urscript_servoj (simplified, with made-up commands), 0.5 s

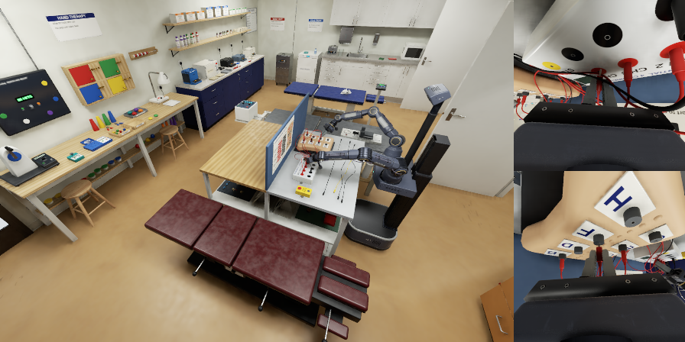R joints 20 53 19 60 6 41 -66, 716 -222 124, 49 50 -72, -71 70 0, 11. L joints 20 58 19 58 2 36 -62, 739 229 91, 54 -44 -71, 64 77 0, 10. Torso joints 523. Base. Camera 474 1802 1270, 34 -69 -64, -90 -43 -2
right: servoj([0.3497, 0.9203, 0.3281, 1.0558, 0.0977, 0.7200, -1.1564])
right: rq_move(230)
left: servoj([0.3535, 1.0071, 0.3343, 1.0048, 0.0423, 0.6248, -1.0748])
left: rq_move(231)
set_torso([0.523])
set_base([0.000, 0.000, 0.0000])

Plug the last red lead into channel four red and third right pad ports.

right: servoj([0.3471, 0.9222, 0.3236, 1.0540, 0.0941, 0.7231, -1.1537])
right: rq_move(255)
left: servoj([0.3381, 0.9927, 0.3223, 0.9928, 0.0371, 0.6525, -1.0528])
left: rq_move(255)
set_base([0.000, 0.000, -0.0001])
